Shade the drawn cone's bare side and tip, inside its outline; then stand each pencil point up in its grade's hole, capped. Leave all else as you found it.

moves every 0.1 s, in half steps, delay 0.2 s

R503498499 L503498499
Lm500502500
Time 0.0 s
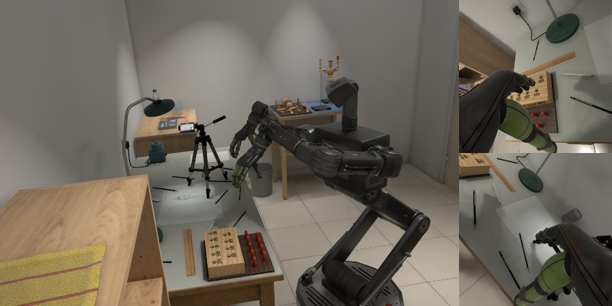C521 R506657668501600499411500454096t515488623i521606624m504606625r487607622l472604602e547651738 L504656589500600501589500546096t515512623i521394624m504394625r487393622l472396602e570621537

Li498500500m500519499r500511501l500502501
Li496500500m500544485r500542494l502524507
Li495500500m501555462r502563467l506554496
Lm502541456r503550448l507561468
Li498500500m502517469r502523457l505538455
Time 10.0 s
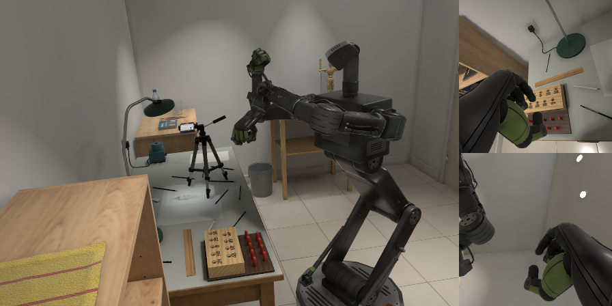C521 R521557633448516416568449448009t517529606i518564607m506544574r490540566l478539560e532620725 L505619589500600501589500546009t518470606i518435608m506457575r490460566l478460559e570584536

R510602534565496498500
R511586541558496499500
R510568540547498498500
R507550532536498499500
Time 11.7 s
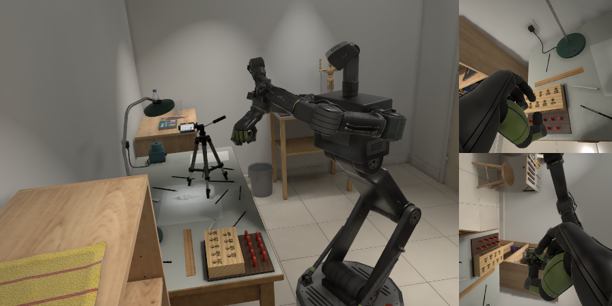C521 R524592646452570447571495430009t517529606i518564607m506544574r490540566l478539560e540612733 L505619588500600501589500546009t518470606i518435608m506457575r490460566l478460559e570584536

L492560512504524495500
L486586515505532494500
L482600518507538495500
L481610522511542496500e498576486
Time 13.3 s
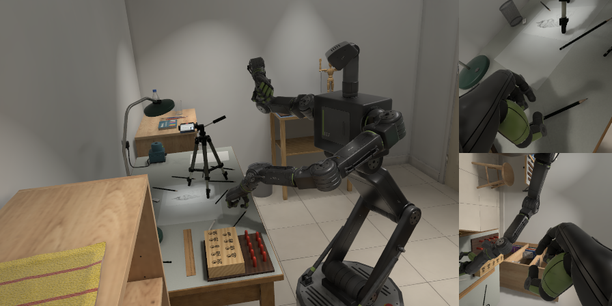C521 R524592646452570447571495430009t517529606i518564607m506544574r490540566l478539560e540612733 L492699606504598517591504459009t518470606i518435608m506457575r490460566l478460559e571636541

hold
hold
L505502504
L506508512
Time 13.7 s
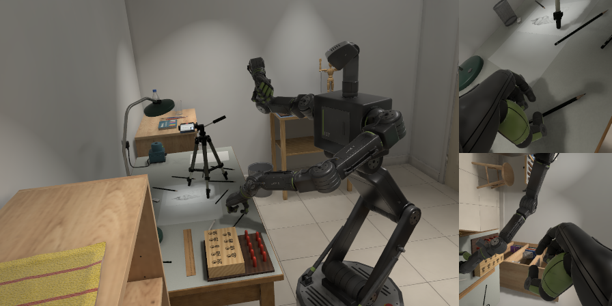C521 R524592646452570447571495430009t517529606i518564607m506544574r490540566l478539560e540612733 L492702607503599517591505458009t518470606i518435608m506457575r490460566l478460559e571638542

L506512516502498501500
L506510516
L508510515
L509510513
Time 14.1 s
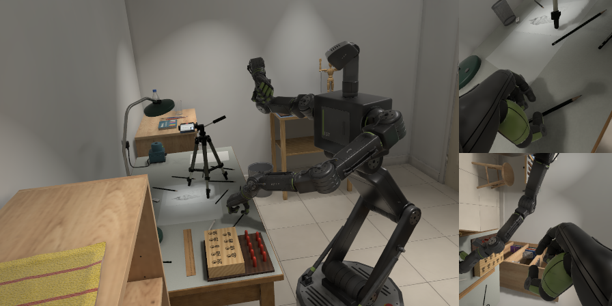C521 R524592646452570447571495430009t517529606i518564607m506544574r490540566l478539560e540612733 L493705609502598518591505459009t518470606i518435608m506457575r490460566l478460559e571639544

L507506508
hold
hold
hold
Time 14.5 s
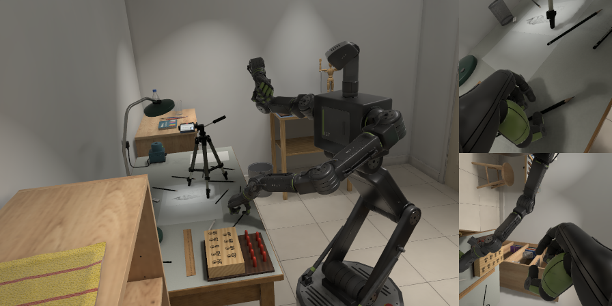C521 R524592646452570447571495430009t517529606i518564607m506544574r490540566l478539560e540612733 L494707612502598518591505459009t518470606i518435608m506457575r490460566l478460559e572641545

L500502500
L500506500
L502508501
L502508501
L503508499
L504508500
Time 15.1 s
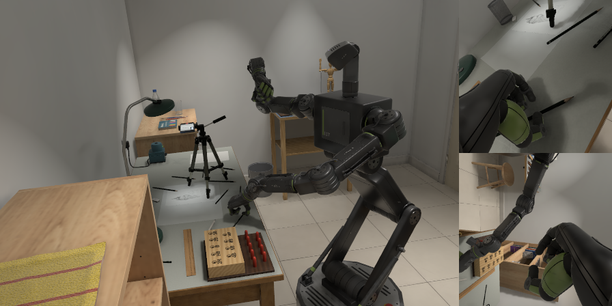C521 R524592646452570447571495430009t517529606i518564607m506544574r490540566l478539560e540612733 L493709612502598518591505459009t518470606i518435608m506457575r490460566l478460559e572642547

L503508499e505514509
L503508499e504518511
L503508499e505514509
L503508499
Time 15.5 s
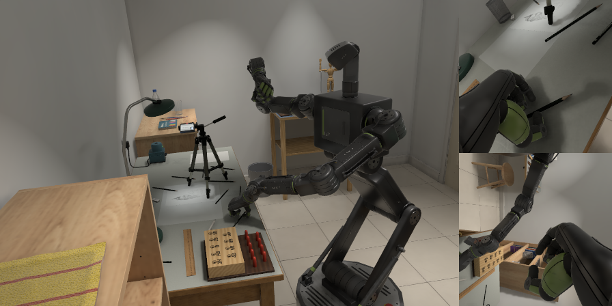C521 R524592646452570447571495430009t517529606i518564607m506544574r490540566l478539560e540612733 L494711612502598518591505459009t518470606i518435608m506457575r490460566l478460559e573645548

L503498499
hold
hold
hold
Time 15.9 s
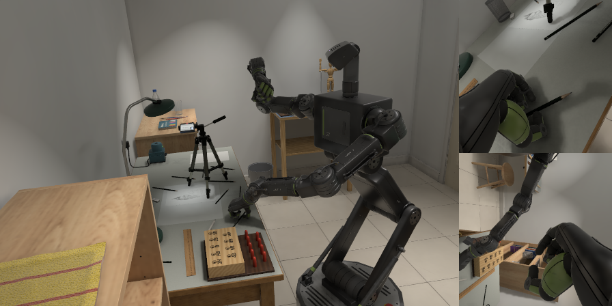C521 R524592646452570447571495430009t517529606i518564607m506544574r490540566l478539560e540612733 L494712612502598518591505459009t518470606i518435608m506457575r490460566l478460559e573645548

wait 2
Li500502500
Lt500495501i501505500
Lt500495500
Li501505500
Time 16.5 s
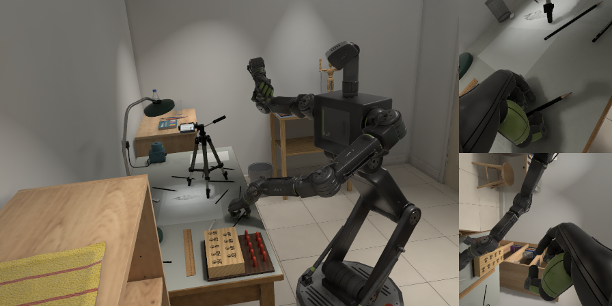C521 R524592646452570447571495430009t517529606i518564607m506544574r490540566l478539560e540612733 L494712612502598518591505459008t518469606i518437608m506457575r490460566l478460559e573645548

Li500505500
Lt500499500i500505500
Lt500504500i500505499
Lt500504500i501505499
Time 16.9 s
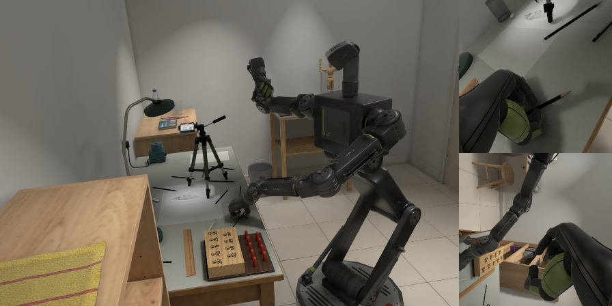C521 R524592646452570447571495430009t517529606i518564607m506544574r490540566l478539560e540612733 L494712612502598518591505459000t518465606i519443608m506457575r490460566l478460559e573645548

Lt500499499i500502498m500500499
Lt500494498i500503498m500500497r500500497l501500498
Lt501492498i501503498
Li501504498m500500497r500500497l501500497
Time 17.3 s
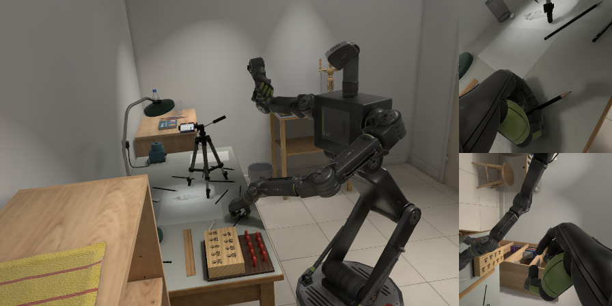C521 R524592646452570447571495430009t517529606i518564607m506544574r490540566l478539560e540612733 L494712612502598518591505459000t518465605i519447607m506457573r490460565l479460559e573645548

Lt500494498i501505498m500500497r500500497
Lm500500497l500500498
L503500499t500494497i501506497m500500497r500500497l500500498
Lm500500497l500500498
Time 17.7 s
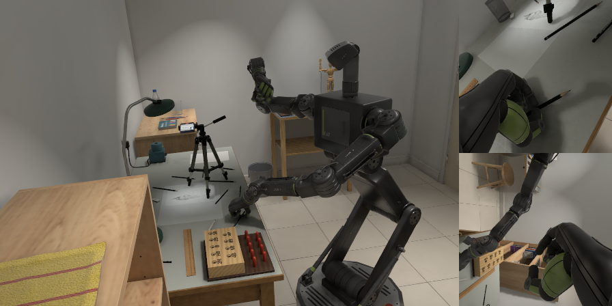C521 R524592646452570447571495430009t517529606i518564607m506544574r490540566l478539560e540612733 L494712612502598518591505459000t518464606i519448607m506456569r490460562l479460556e573645548

L503500499m500500497r500499497l500499498
hold
Lm500500497r500499498l500499498
L503502499
Lm500499498r500499498l500499498
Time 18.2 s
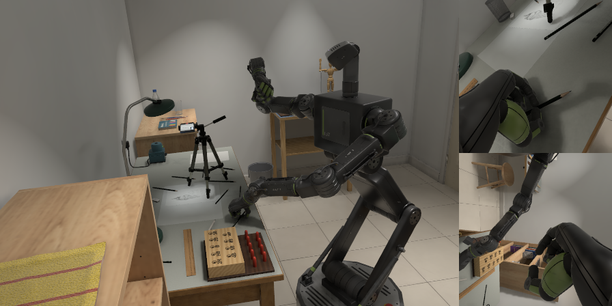C521 R524592646452570447571495430009t517529606i518564607m506544574r490540566l478539560e540612733 L494712612502598518591505459000t518463606i520448608m507456565r490459558l478459552e573645548

L503500499
hold
Lt501495498m500499499r499498499
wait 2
L503496499t501491496i501509494m500500501
L503492499t501490495i501511493
L501484498t502489495
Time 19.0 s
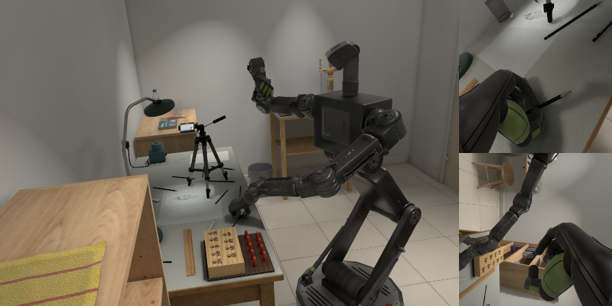C521 R524592646452570447571495430009t517529606i518564607m506544574r490540566l478539560e540612733 L494712612502598518591505459000t518463606i520448607m506455562r490457556l478458551e573645548

L503478499t501489495
L504466495500502500500m500500499
L508452493497506501500
L521440475496518503500
